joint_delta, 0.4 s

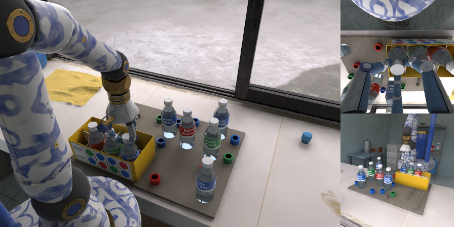R joints 4 -2 29 136 2 46 -54, 316 119 177, 0 0 -100, 23 97 0, 24, tips 0 -20 146, 18 10 147, -17 10 146. Torso joints 589. Base. Camera -18 -388 748, 56 54 -63, 67 -74 -3

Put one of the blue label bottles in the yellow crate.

R499504500502498494502485t500516492i479486487m520489488 B500500500
